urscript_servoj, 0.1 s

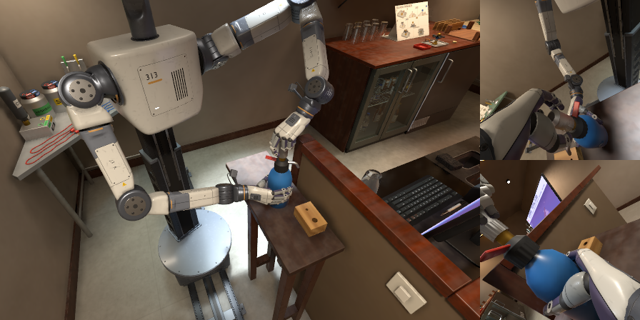R joints 26 7 -84 74 -94 -25 -147, 420 231 109, 0 100 -8, 100 0 0, 89, tips 15 -3 125, 21 104 124, 4 99 126, -13 101 123, -28 105 101. L joints -49 130 24 111 -26 45 85, 423 228 280, 0 1 -100, 23 97 1, 47, tips 15 -16 125, 24 -78 126, 6 -77 125, -10 -40 64, -22 -39 58. Torso joints 844. Base. Camera 812 -323 820, -56 50 -66, 68 73 -3
servoj([0.4559, 0.1286, -1.4609, 1.2931, -1.6449, -0.4325, -2.5575]) # right
rq_move(18) # right
set_thumb([0.015, -0.003, 0.125]) # right
set_index([0.021, 0.104, 0.124]) # right
set_middle([0.004, 0.099, 0.126]) # right
set_ring([-0.013, 0.101, 0.123]) # right
set_little([-0.028, 0.105, 0.101]) # right
servoj([-0.8536, 2.2742, 0.4209, 1.9386, -0.4473, 0.7878, 1.4842]) # left
rq_move(131) # left
set_thumb([0.015, -0.016, 0.125]) # left
set_index([0.024, -0.078, 0.126]) # left
set_middle([0.006, -0.077, 0.125]) # left
set_ring([-0.010, -0.040, 0.064]) # left
set_little([-0.022, -0.039, 0.058]) # left
set_torso([0.844])
set_base([0.000, 0.000, 0.0000])

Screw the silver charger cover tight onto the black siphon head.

servoj([0.4548, 0.1298, -1.4564, 1.2960, -1.6362, -0.4253, -2.5661]) # right
rq_move(58) # right
set_thumb([0.014, 0.032, 0.126]) # right
set_index([0.020, 0.082, 0.128]) # right
set_middle([0.005, 0.084, 0.126]) # right
set_ring([-0.012, 0.093, 0.124]) # right
servoj([-0.6827, 2.2739, 0.2111, 2.1168, -0.4204, 0.3856, 1.8292]) # left
rq_move(133) # left
set_index([0.024, -0.077, 0.126]) # left
set_ring([-0.010, -0.040, 0.066]) # left
set_little([-0.021, -0.039, 0.059]) # left
set_base([0.000, 0.000, -0.0002])
